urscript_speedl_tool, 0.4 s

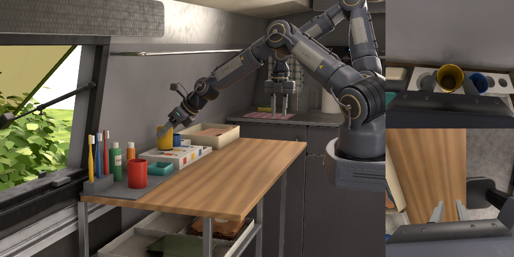R 329 258 1984, 0 100 0, 94 0 -35, 30. L -98 308 1817, -66 71 25, 36 0 93, 56. Base. Camera 1239, 0 16 99, 100 0 0

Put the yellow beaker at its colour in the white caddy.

speedl(in_tool([0.000, 0.000, 0.000, 0.00, 0.00, 0.00]), a=5) # right
rq_move(185) # right
speedl(in_tool([0.002, 0.003, 0.003, 0.00, 0.00, 0.00]), a=5) # left
rq_move(133) # left
set_base([0.000, 0.000, 0.000])
